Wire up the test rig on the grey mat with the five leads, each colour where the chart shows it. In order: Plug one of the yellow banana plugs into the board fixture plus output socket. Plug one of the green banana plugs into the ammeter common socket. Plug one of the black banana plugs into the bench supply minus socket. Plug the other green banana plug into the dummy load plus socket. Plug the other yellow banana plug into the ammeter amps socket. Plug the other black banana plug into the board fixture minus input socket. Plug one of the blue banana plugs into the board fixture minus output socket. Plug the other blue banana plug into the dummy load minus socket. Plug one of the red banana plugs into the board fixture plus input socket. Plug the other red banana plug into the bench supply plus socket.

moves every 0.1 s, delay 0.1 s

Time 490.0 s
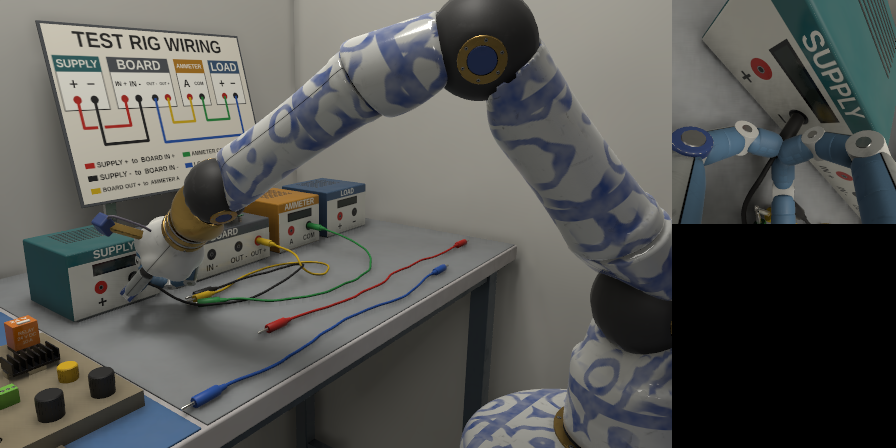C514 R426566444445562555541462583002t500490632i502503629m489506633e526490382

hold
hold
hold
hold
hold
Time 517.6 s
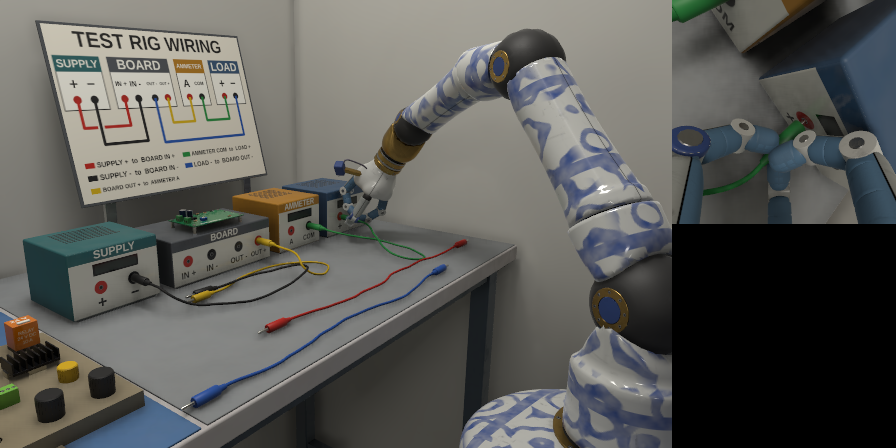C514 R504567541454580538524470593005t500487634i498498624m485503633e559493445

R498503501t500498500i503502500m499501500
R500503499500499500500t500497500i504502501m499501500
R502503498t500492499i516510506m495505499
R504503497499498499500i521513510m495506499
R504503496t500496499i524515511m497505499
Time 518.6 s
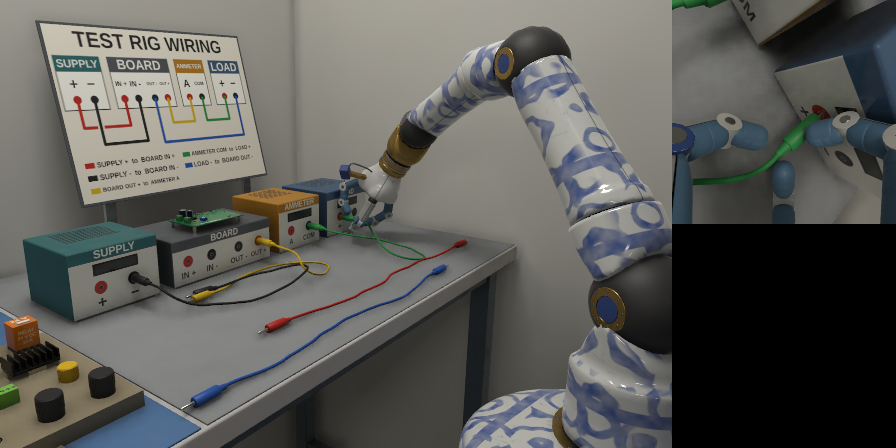C514 R506569539453581535520471594031t500478633i523514633m481510633e561492445

Ri504503503
Ri503502503
Rt500502500i504502501m503499500
R500499501499499499500t500504500i501501499m505498500
R501498500499499498500t500504500i500500499
Rt500504500i500500499m505497500
Rt500504500m504497500
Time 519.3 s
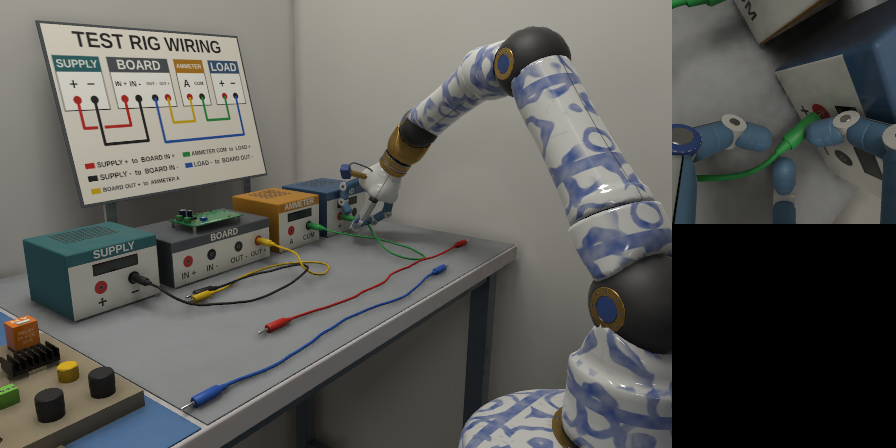C514 R507569539454582534519471594026t500482633i523513633m485509633e560492445

Rm504497500
Rt500504500m505497500
Rt500504500m505497500
Rt500504500m505497500
Rt500500499m501500499
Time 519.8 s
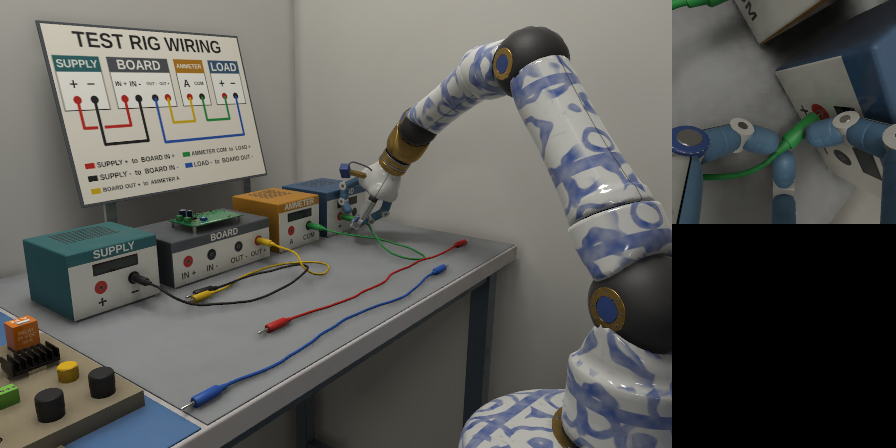C514 R507568539454582534519471594017t500487633i523513632m491505633e560492445

Rt500503497i495497498m505497496
Rt500507495i490494495m509495492
Rt500509495i488493494m512493491
hold
hold
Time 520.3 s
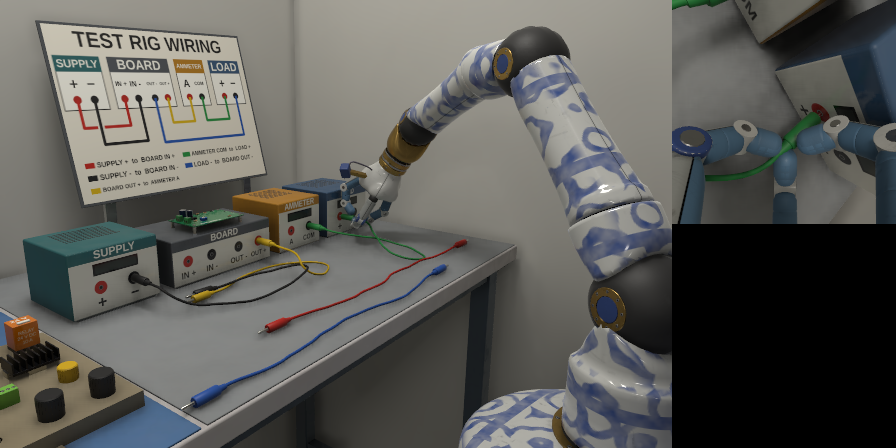C514 R507568539454582534519471594009t500489632i516509628m494505632e560492445

Rt500506497i498499501m508494494
R499500500
R499499500t500507496i498499501m510493493
R497499500t500508495i497498500m511492491
R496499501t500509494i496498499m512492490
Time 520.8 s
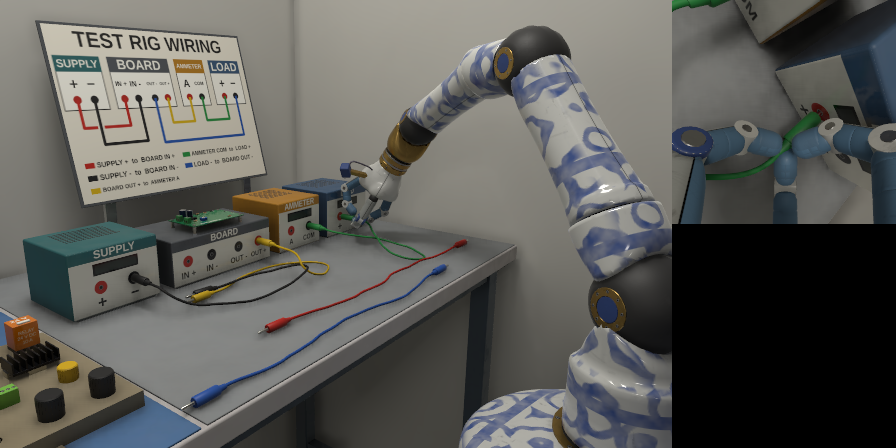C514 R507568539454582534519471594007t500490633i513508628m493505633e560492445

R495499502
R495500503
R494501503
R493501504
R492501504
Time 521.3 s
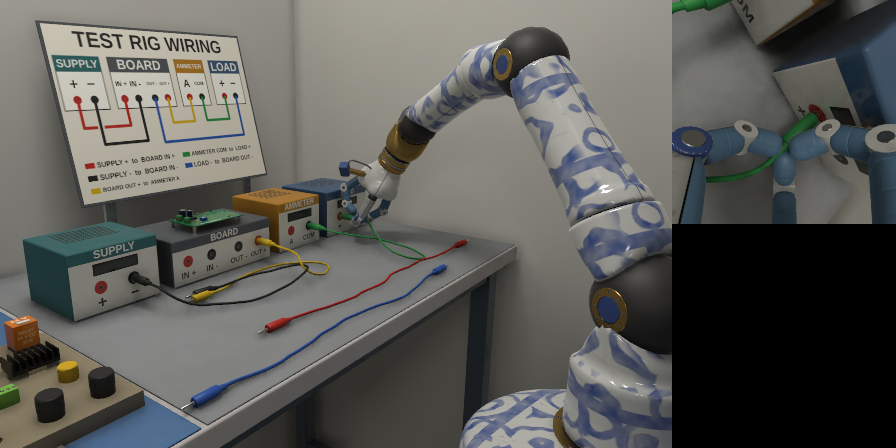C514 R506568540454582534519471594006t500489632i512507627m493504633e560492445

R492501505
R491500505
R491500505
R491500505
R491501505
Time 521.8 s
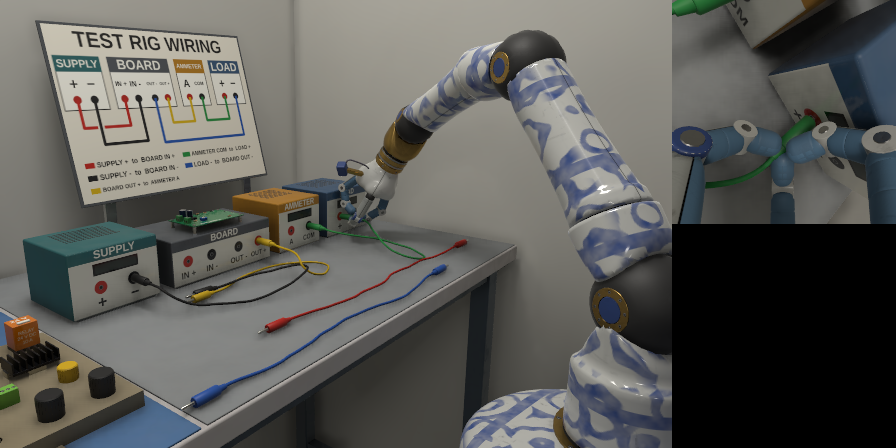C514 R505568540454582534519472594005t500489633i509506626m491504633e559493446

R491501505
R490501506
R489501506
R489501507
R488501508
R487502508
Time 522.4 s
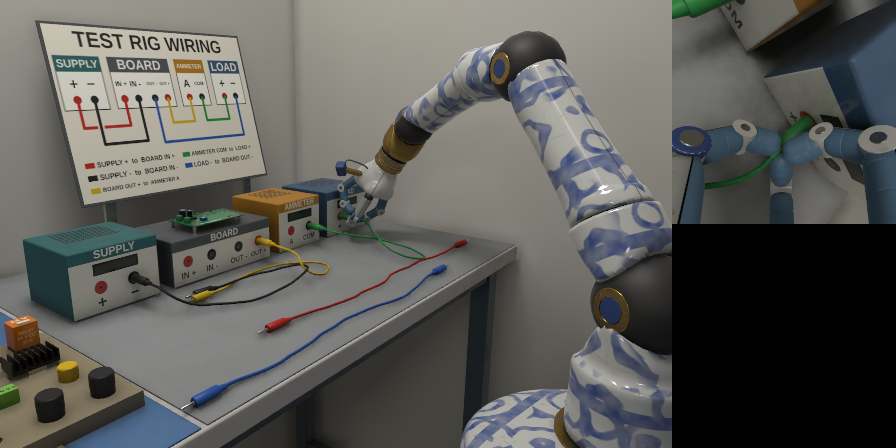C514 R504567541454581535519471594004t500488633i508504625m490503633e559494447

R498502502500500500500
R497502500499500499500
hold
R495500502
hold
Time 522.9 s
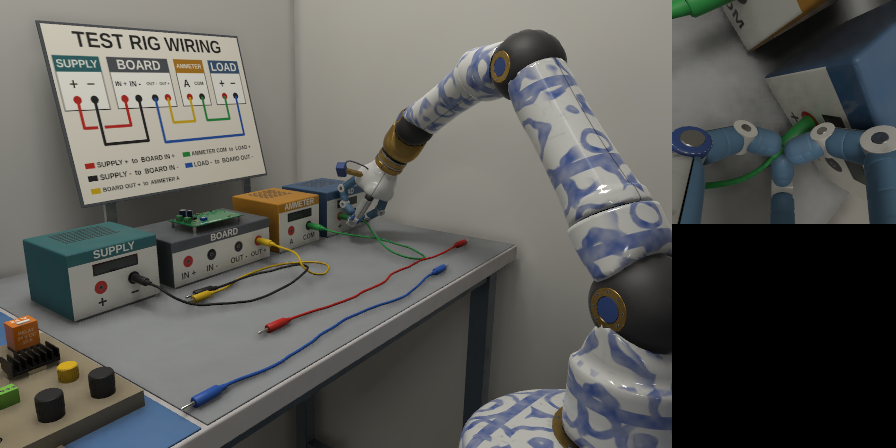C514 R504568541454581535520470594004t500489633i508505625m491504633e559493446

hold
R498500499499500499500i501501502m515493490
R500501497t500507495i502501503m512495492
R500500497t500499498i506503505m502500496
R500500498t500491500i509504506m492504498
R501499498t500489501i509505506m490505499
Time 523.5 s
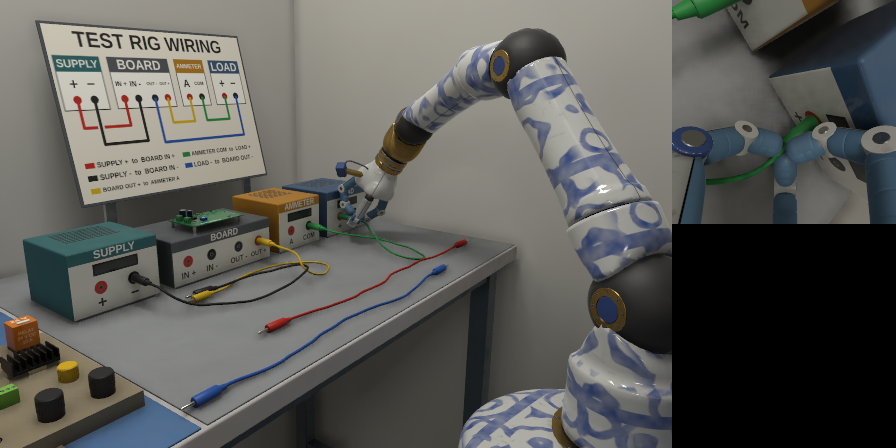C514 R505568540454582535520471594006t500489632i510506627m492506633e559493446

R503497498t500490501i509505506m489505500
R505493497t500496500i504503503m494503501
R504489493i502501501
R499485482500504500500i499500500
R494484470500509500500
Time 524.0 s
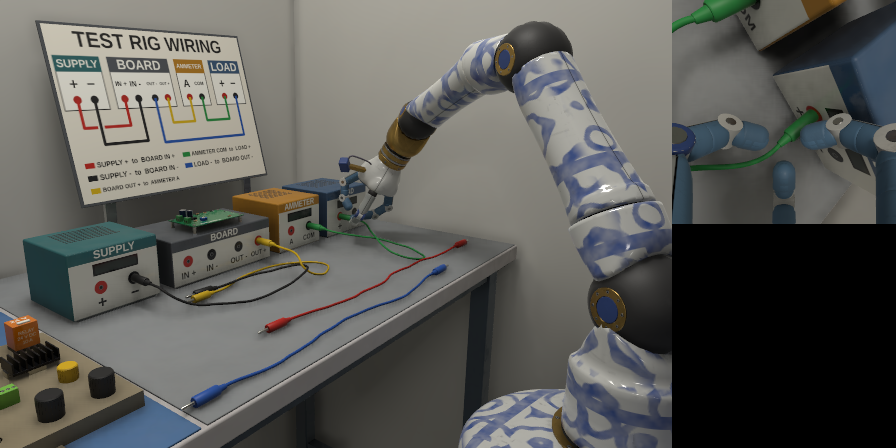C514 R506565537455582535520471594027t500479632i519511633m481511632e560491443

R486488460500516499500
R480494456499522499500
R475498453499526499500
R475499453500526499500
R475499453500526499500
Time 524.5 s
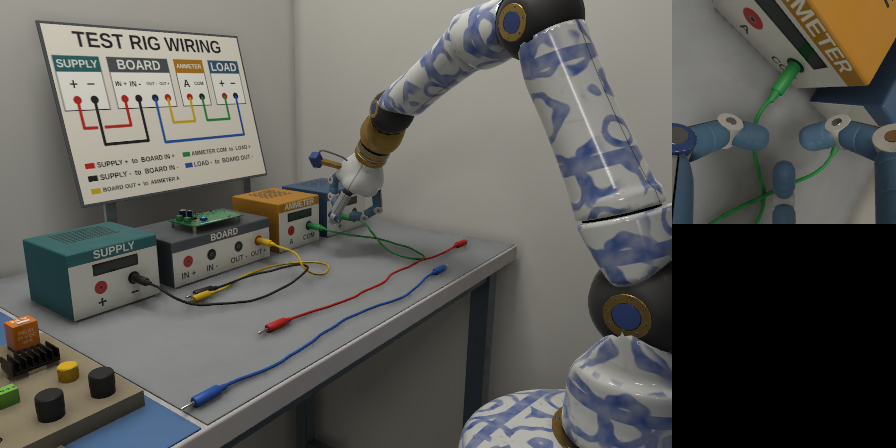C514 R498561516469582548551472581027t500479632i518511633m481511632e554480422

R475499454500526499500
R475499454500526498500
R475499454500526498500
R475499454500527499500
R475500454500527499500
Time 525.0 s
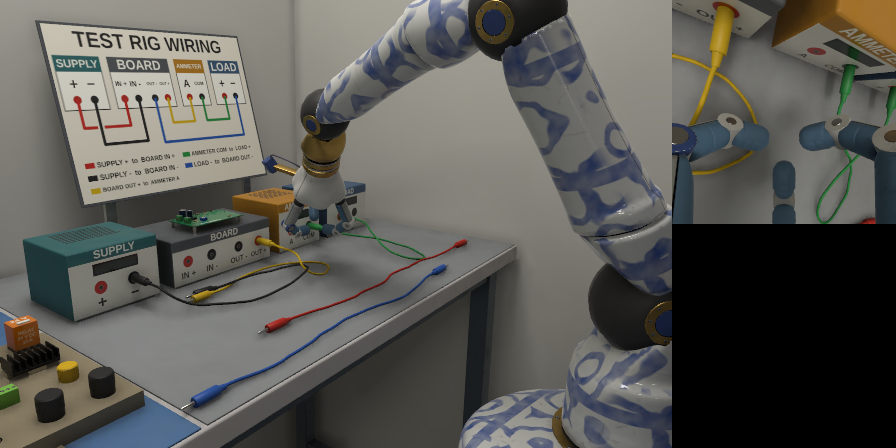C514 R486560493494583556582472550027t500479632i518511633m481511632e540481401

R475500453500526499500
R475500454500526499500
R475500454500526499500
R475502454500526499500
R477503455499526499500
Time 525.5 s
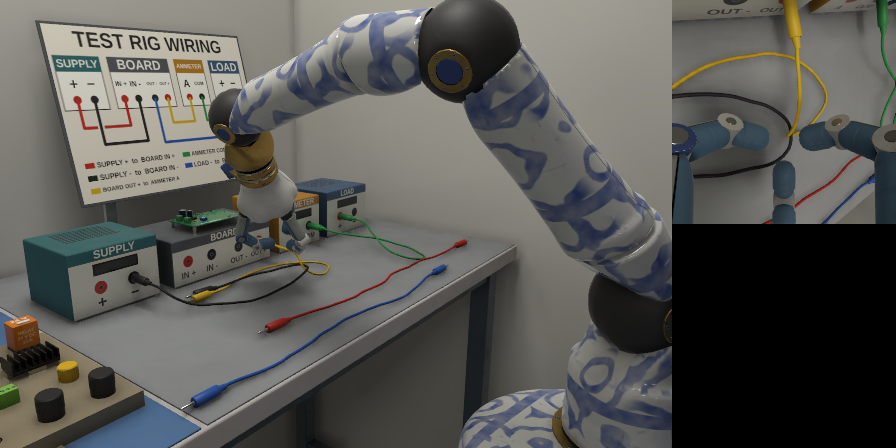C514 R474560469520583553596472508027t500479632i518511633m481511632e525490388

R479506458499526499500
R486513469499526499500
R494518481499525500500
R500517492499520500500
R502512499499514500500
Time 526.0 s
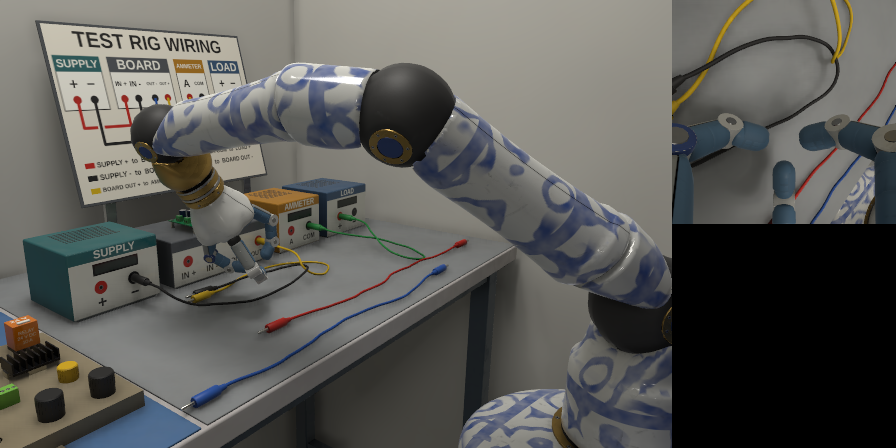C514 R467565452541583538589472465027t500479632i518511633m481511632e511505386

R502506502499507500500
hold
hold
hold
R502503502500501500500
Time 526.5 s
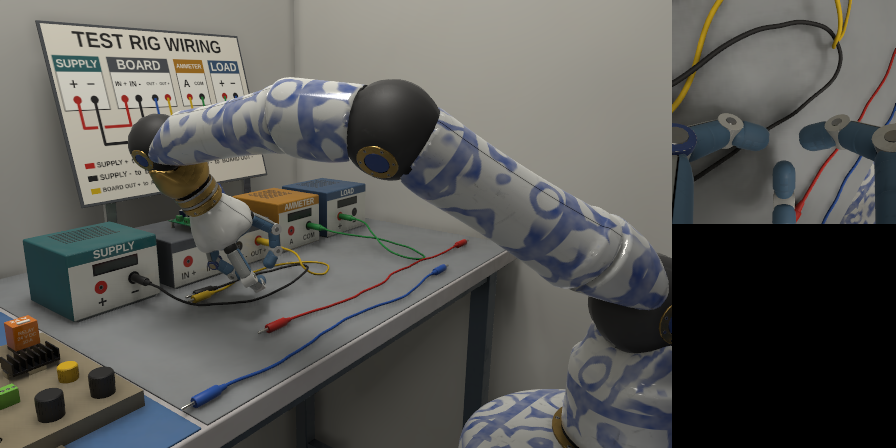C514 R467567452545583534586471457027t500479632i518511633m481511632e508509388

R504507503500503500500
R507512505500506500500e495508498
R509515507501507500500e493512496
R508515506501506500500e494511496
R507511505500504501500e495508496
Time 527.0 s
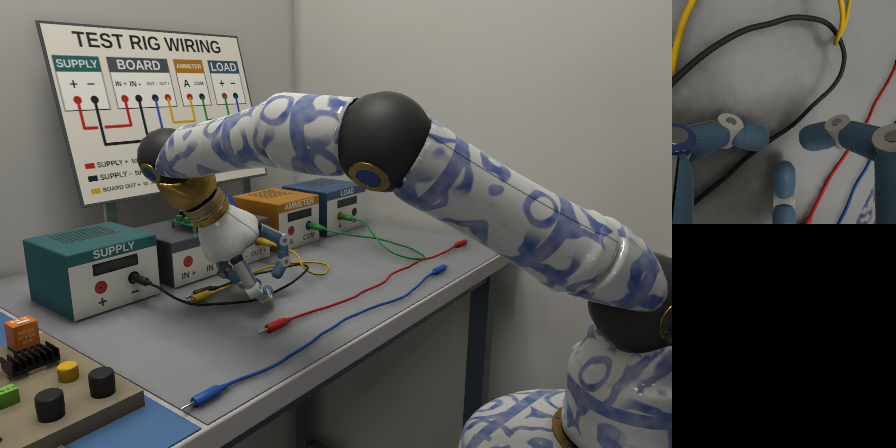C514 R471573454548583530582471450027t500479632i518511633m481511632e506512388

R505508503500502501500
R503505502500501500500
hold
hold
Rt500504501i495497500m504497501
R500502500
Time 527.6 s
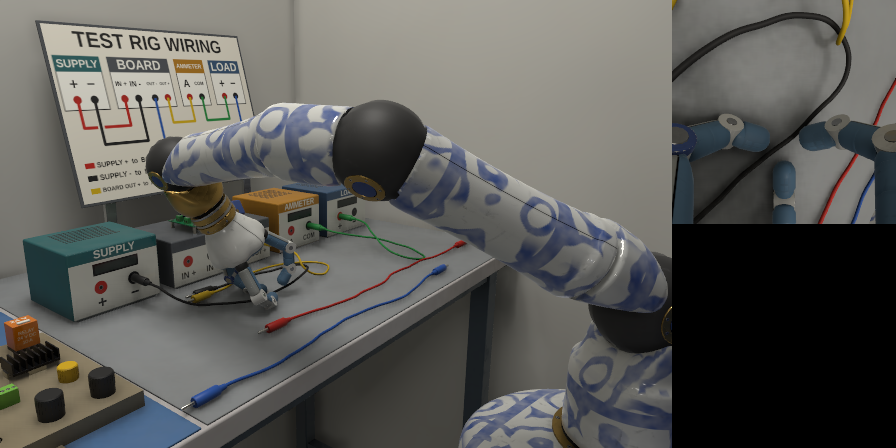C514 R472575455547583529581473448026t500479632i518511633m482511632e505514387

R500503500t500504500m504497500
R501504499t500504500i495497500m505497500
R501504499t500504500i495497500m505497500
Rt500504500i495497500
Rt500505500i495497499m505497499
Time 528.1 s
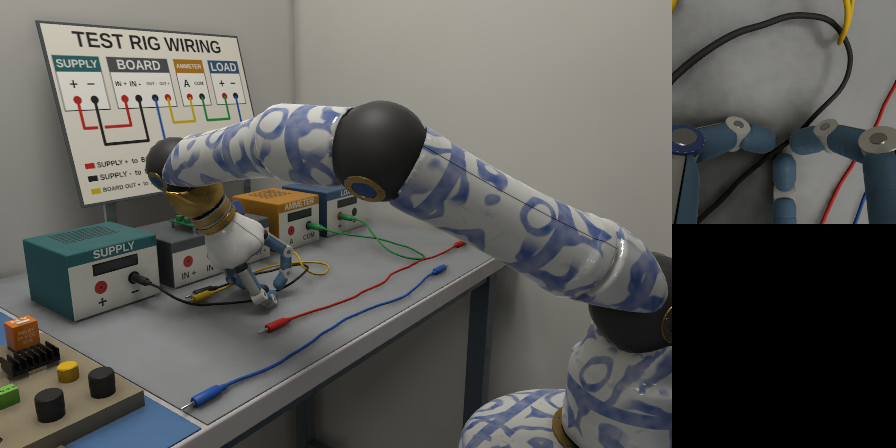C514 R472576455547583529581473447012t500484633i510507633m488507633e505514387

Ri495497499m505497499
Rt500505500i495497500m505497500
Rt500505500i496497500m504497500
Rt500505500i495497500m504497500
Rt500505500i494497499m505497499
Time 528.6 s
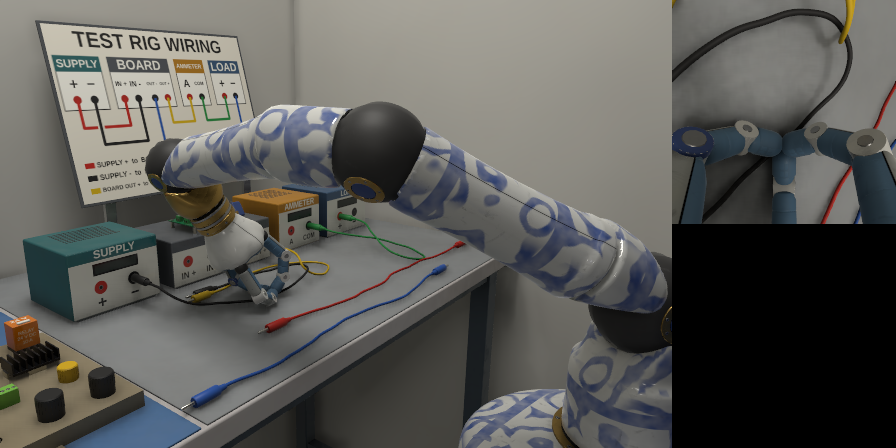C514 R472576455547583529580472447000t500490633i506503634m493504634e505514387

R501502501500500499500t500506499m506497499
Rt500506499
Rt500503497i494497495m504497496
Rt500507495i489494491m509494493
R504497501500500499500t500510493i484491487m513492489
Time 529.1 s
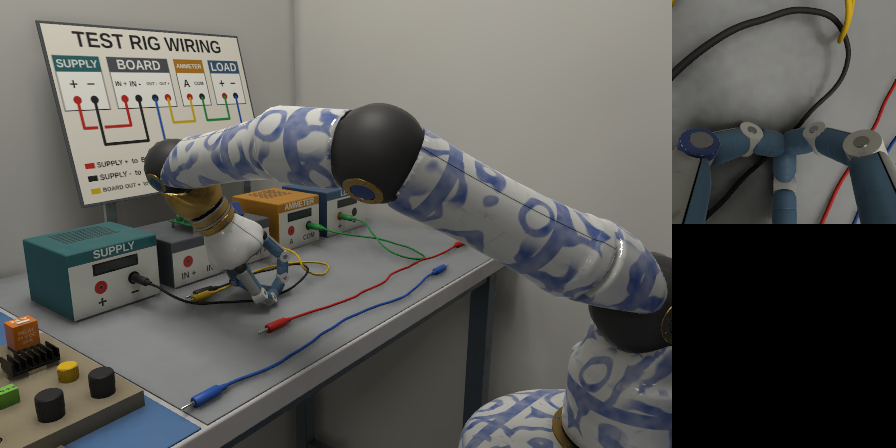C514 R472576455548583529580472447000t500492634i505503636m494504635e505514387

R507491502t500511493i484491487m514491489
R513482504t500509494i486492489m513492490
R518475505t500507495i490494492m509494493
R521470505t500506496i491495493
R522469504e514482493
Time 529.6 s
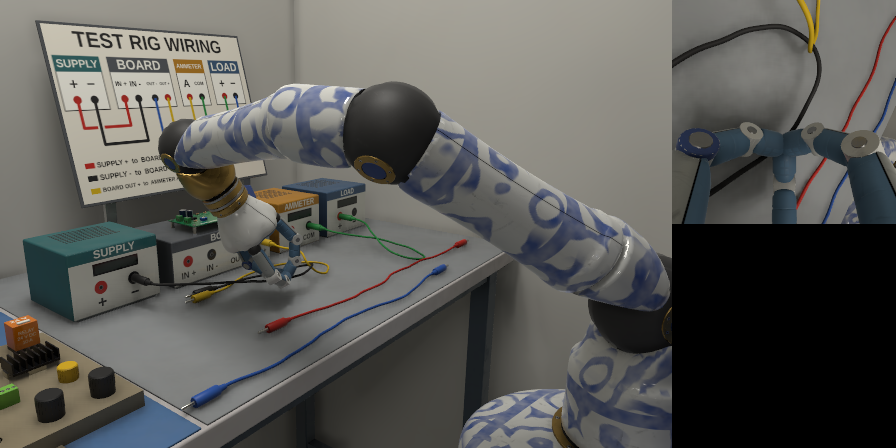C514 R478568456548583529580471447000t500492634i505502636m494503635e508509386

R524468502t500508495i489495492
R521467499t500508494i488494490m511495492
R520467498t500509494i487493489m512494491
R521467498t500506496i493496493m508496494
R520467497t500507495i493496492m509496493
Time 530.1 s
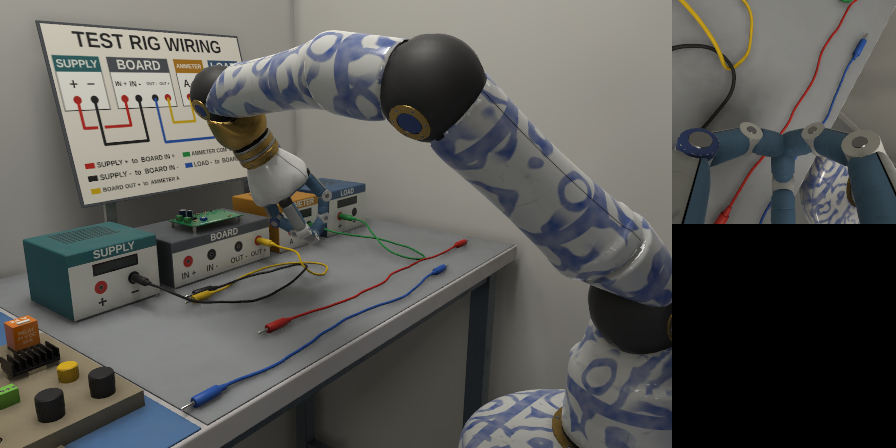C514 R489551457548583528580472447000t500492634i505502636m494503635e516499383

R518466497i492496492
R509465495m510495492
R500465492t500504497i495497495m505497496
R492465490t500503498i496498496
R489466489m504497497
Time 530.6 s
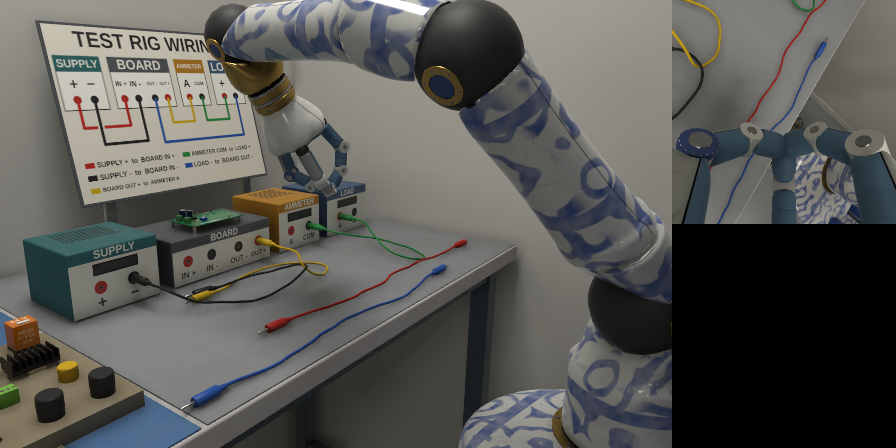C514 R494533454548583528580472447000t500493633i506503635m494503634e524492382

R487467489500500499500m504497497
R487470490m504497497
R491481494m504497496
Ri496497496
hold
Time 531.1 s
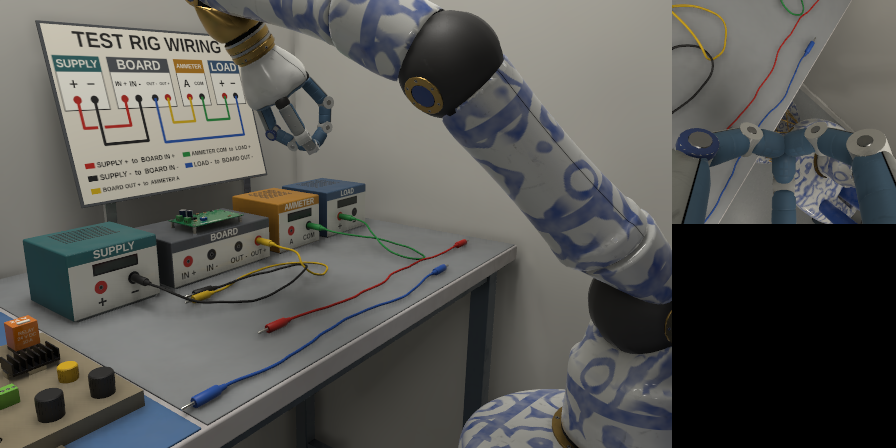C514 R489519449549583529580471447000t500493633i506504635m494504634e521494387

hold
Rt500502498
hold
Re501492496
Rm504497497e501486493
Re501482491
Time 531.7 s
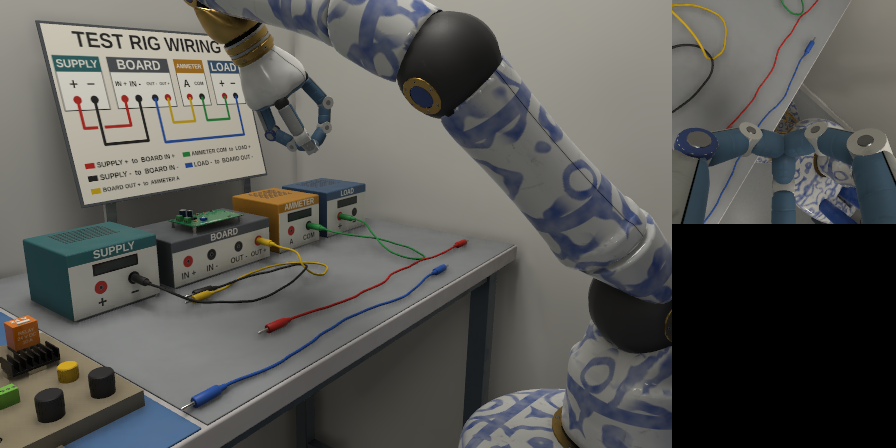C514 R489519449549582529580471447000t500492633i506503634m494503633e521493387

Re501483492
Ri496498496e501482493
Re501484494
Re501487495
R500499499
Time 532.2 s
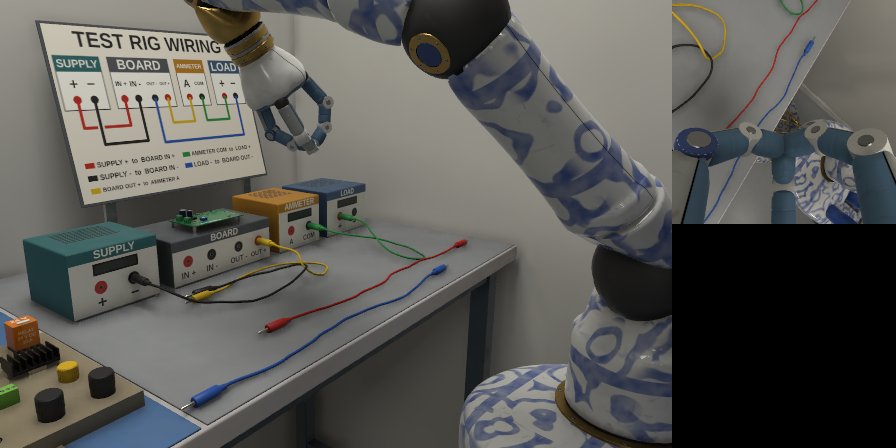C514 R489519449549582529580471447000t500492633i506503634m494503633e521484383

Ri496498497
hold
hold
R496489497
R493480494t500502498m503498497
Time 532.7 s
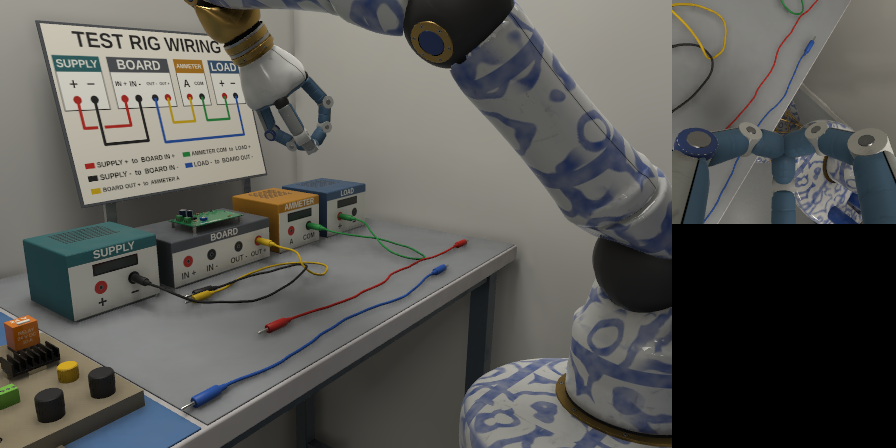C514 R489519449549582529580471447000t500492633i506503634m494503633e521483382

R493481494
R496488496
Ri497498497
hold
R500499500t500502499
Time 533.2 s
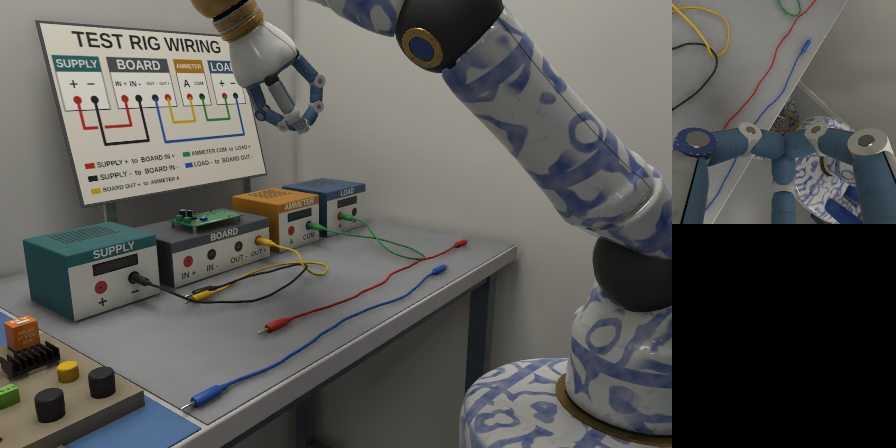C514 R486512447549582529580471447000t500492632i506504633m493503633e520484385

hold
hold
R500502501499496500500
R500505503497491500500t500496500i502501499m498501499
R500509505494484500500t500486502i512506500m488506500
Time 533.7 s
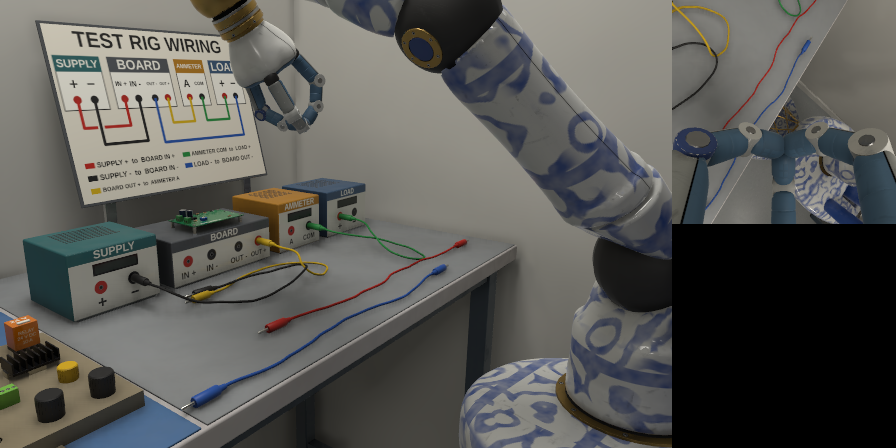C514 R486512447548583529581471449000t500492632i506504633m493503633e520483385

R499512506492479500500t500480502i517510500m483510500
R499517508491476501500t500484501i516509500
R499520510491475501500t500492499i509506500
R500521511491475501500
R499521511491475501500t500500499
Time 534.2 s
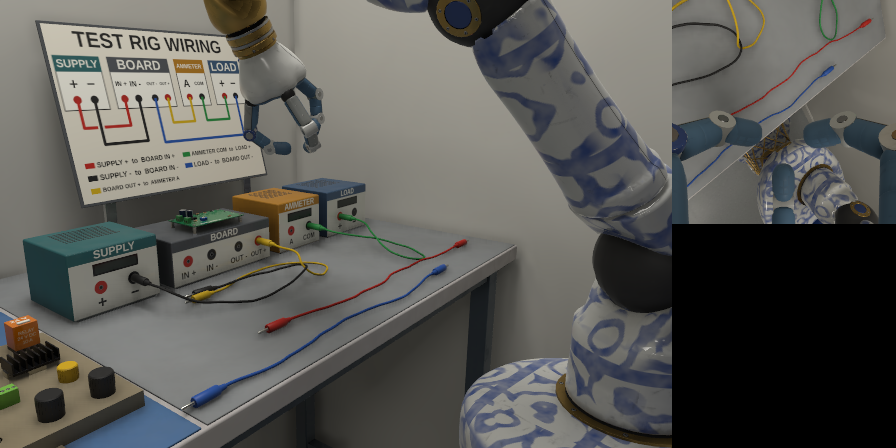C514 R485520451537587533593466486037t500473634i523513633m477513633e527477383

R499521511491476501500
R499521511491476501500t500501500m501500500
R499521511491476501500
R500521511491475501500t500501500i499499500
R499521512491475501500
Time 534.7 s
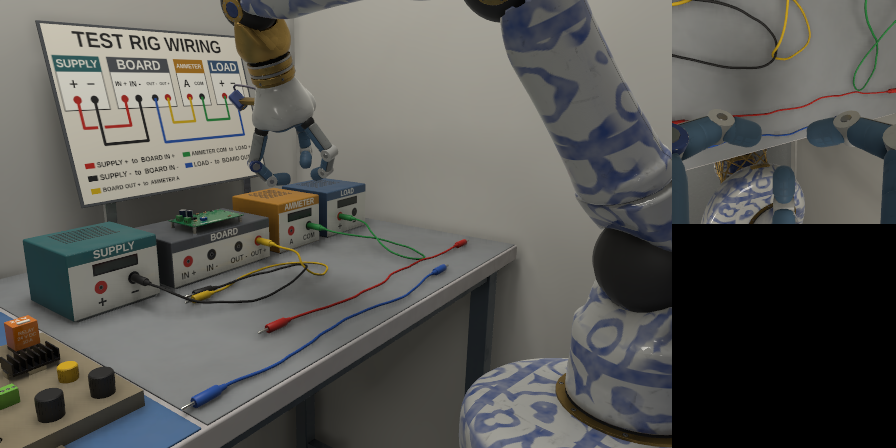C514 R484532456521593531589468533038t500473633i523514633m477513633e534472387

R499521511491476501500
R499522510491476501500
R500522509491476501500
R500523509491475501500
R500523508491475501500
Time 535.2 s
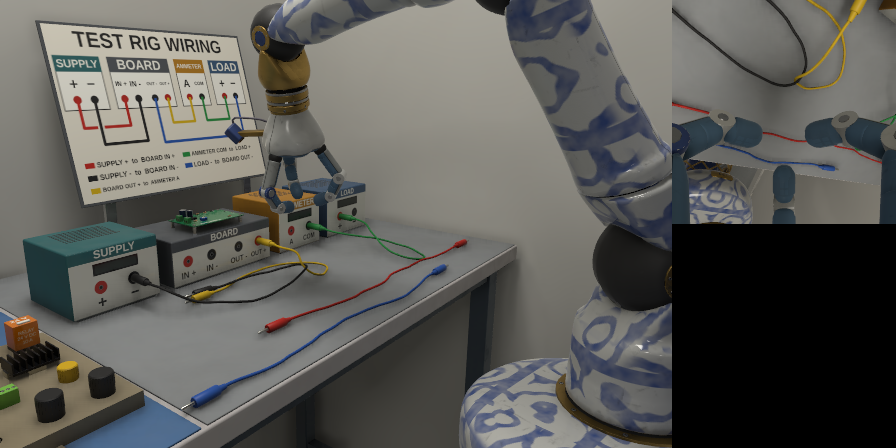C514 R483543462509597522565478573037t500474633i523513633m477513633e537470395

R500524507491475501500
R500524505491476501500
R500523504491476500500
R500522503491477500500
R500519501493482501500
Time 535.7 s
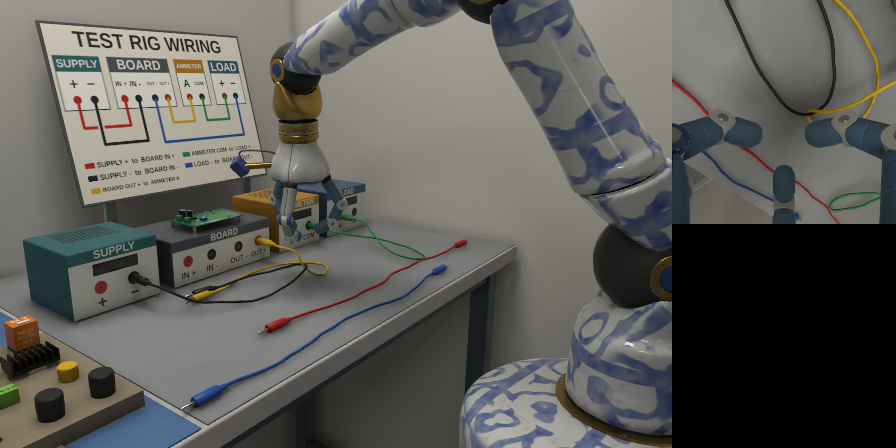C514 R483556464501600508527492596037t500474633i523513633m477513633e536472403

R500515501495487501500
R501510500
R500506500499498500500
hold
R500501500
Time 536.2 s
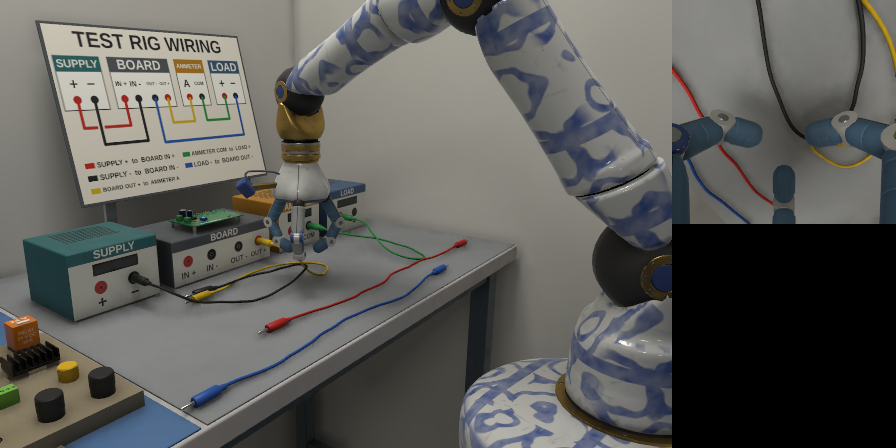C514 R483563464500600500507500600037t500474633i523513633m477513633e534474408

hold
hold
R500503500
R500509500
R500516501
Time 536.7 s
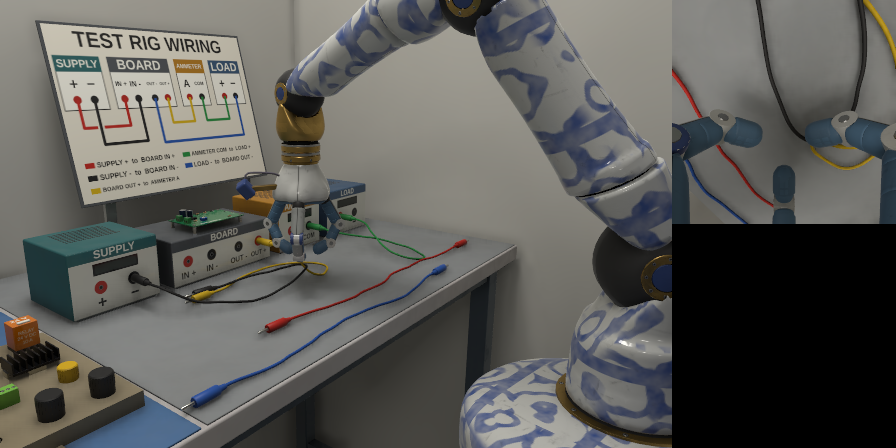C514 R483564464500600500507500600037t500474633i523513633m477513633e533474408

R500521501
R500521501
R500518500
R500512500
R500507500
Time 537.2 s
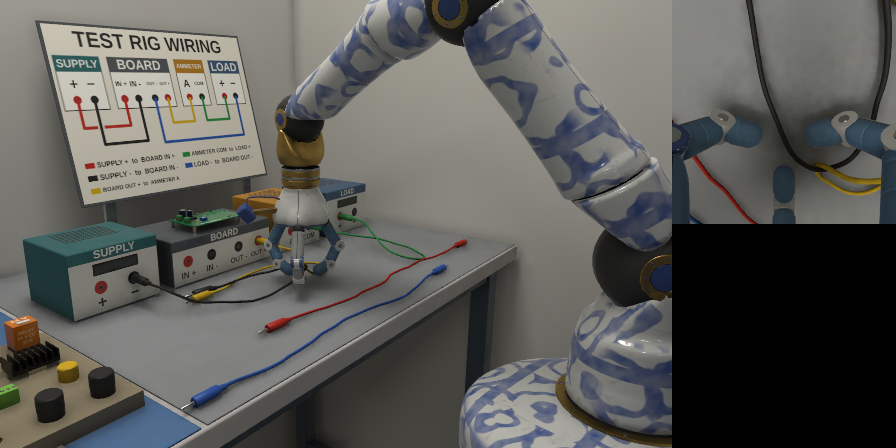C514 R482574465500600500507500600037t500474633i523513633m477513633e530477409

R500503500
hold
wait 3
Rt500502500i497499500m502498500
R500500500500501500500t500505500i495498500m504497500
Ri495497500m504497500
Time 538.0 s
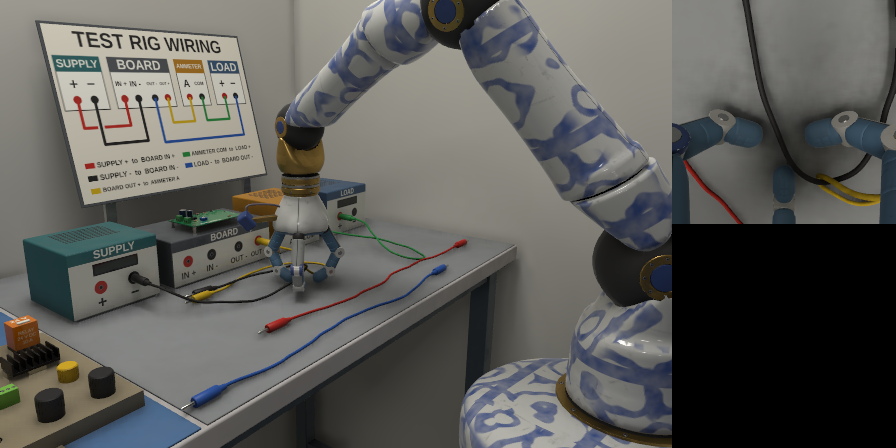C514 R482576465500600500507500600036t500474633i522513633m477513633e529477410

Rt500504500i495497500m505498500
Rt500503500i495497500m505498500
Rt500503500i495497500m505498500
Rt500503500i495497500m504497500
Rt500504500i495497500m504497500
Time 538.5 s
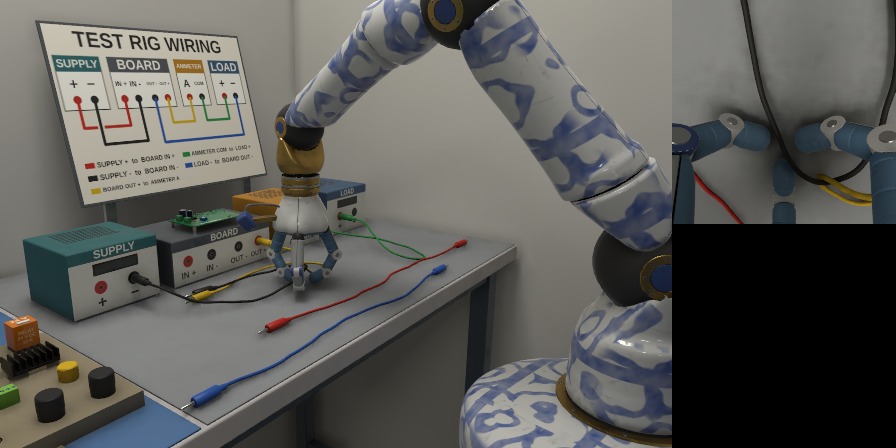C514 R482576465500600500508500600021t500480633i515509633m484509633e529477410

Rt500504500i495497500m504497500
Rt500504500i495497500m505497500
Rt500505500i495497500m505498500
Rt500505500i495497500m505498500
Rt500505500i496497500m505497500
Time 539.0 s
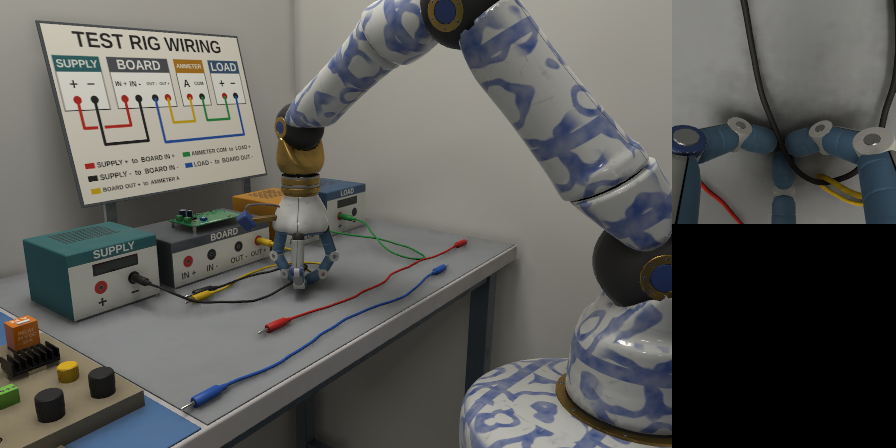C514 R482576465500600500508500600007t500486633i508505633m490505633e529477410

Rt500505499i495497499m505497499
Rt500505500i494497499m505497499
Rt500505500m506497499
Rt500506499e497498497
R501496498t500507498m507497497
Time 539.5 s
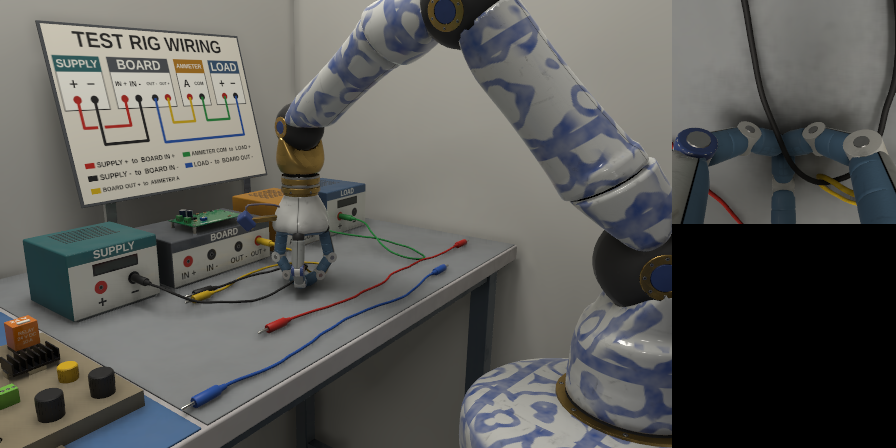C514 R482576465500600500508500600000t500492635i505503636m493503635e529477410

R501491496t500508498m507497497
R502483493t500504496i493496494m507496495
R503475490t500508494i488493490m511493491
R503471488t500511491i484490486m515490487
R502471487i483490486m516491487
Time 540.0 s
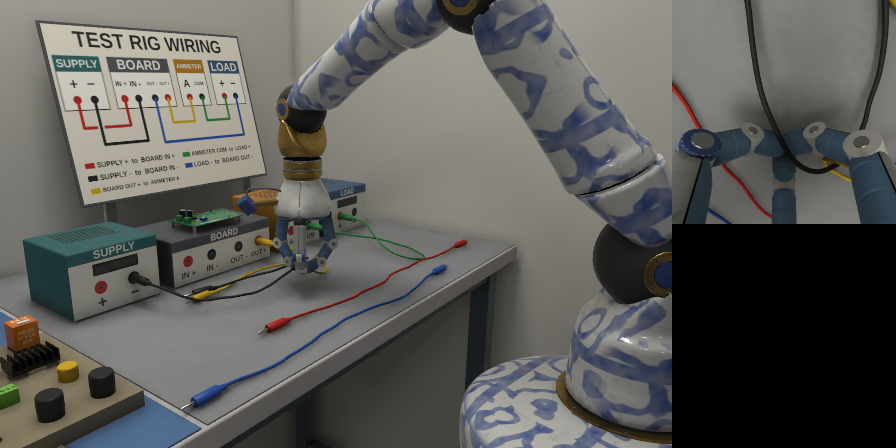C514 R483568461500600500508500600000t500493635i505503636m494504635e532474407

R500471487m516491487
R499470486
R498471485i484491486
R497472484
R496472483
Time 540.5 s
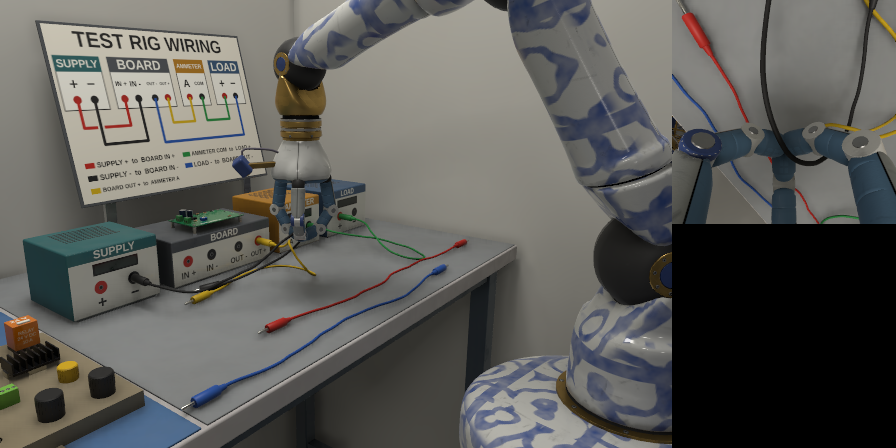C514 R483553454500600500508500600000t500494634i505503636m494503635e540468402

R494472483
R492474483
R490475483
R488476482
R486477482
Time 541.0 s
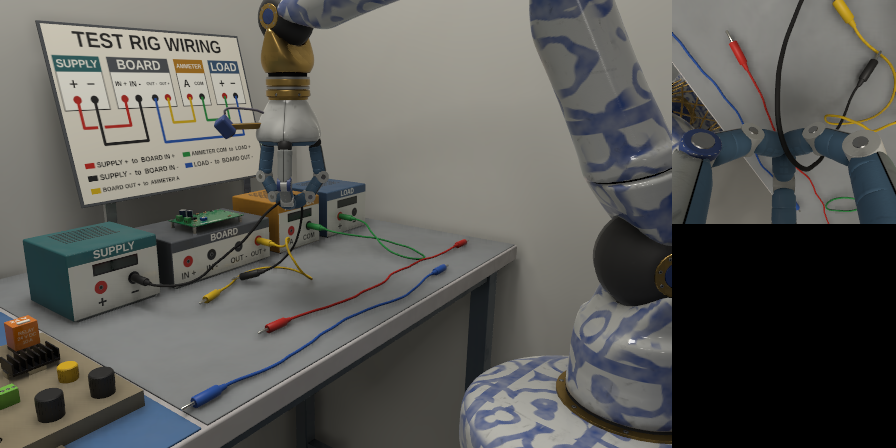C514 R479538445500600500508500600000t500494634i505503636m494503635e544466399

R484478482
R483479482
R482481482
R481482482
R480483481
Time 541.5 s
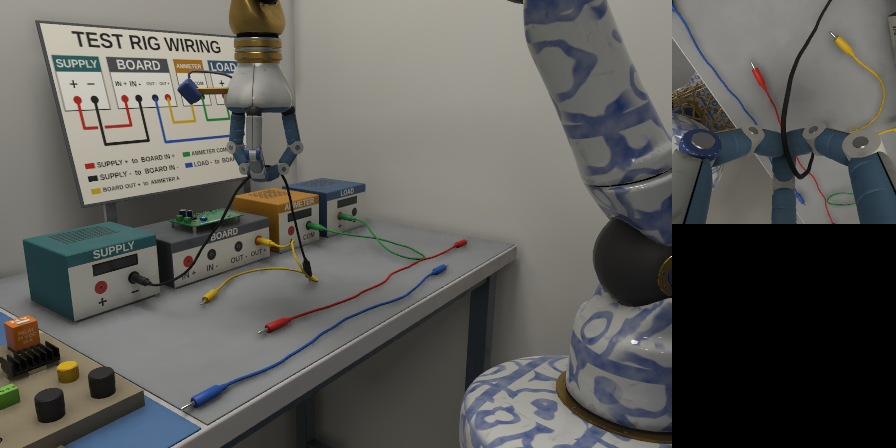C514 R470527436500600500508500600000t500494634i505503636m494503635e542467397

R480485480
R481488482
R484490485
R488493489
R493495493
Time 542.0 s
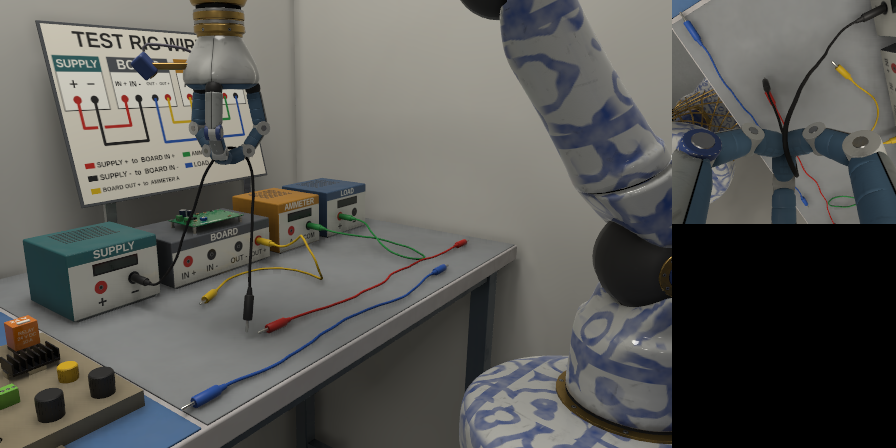C514 R461520427500600500508500600000t500494634i505503636m494503635e535471395

R497498497
hold
hold
hold
hold
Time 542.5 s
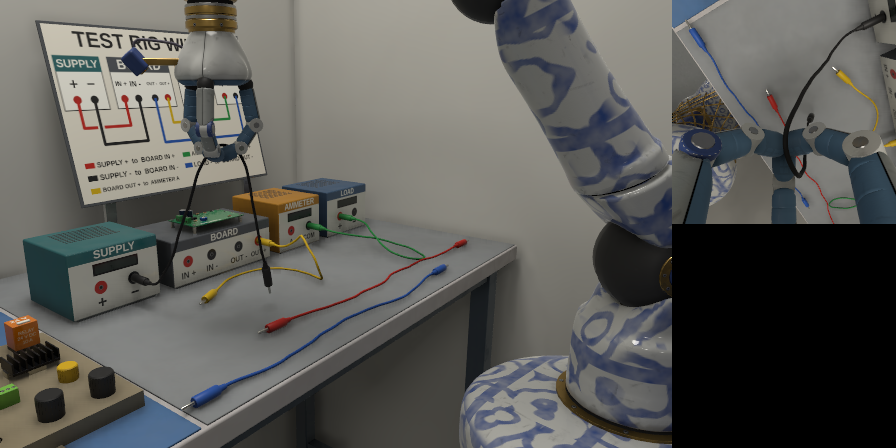C514 R459520425500600500508500600000t500494634i505503636m494503635e533472395

hold
hold
hold
hold
hold
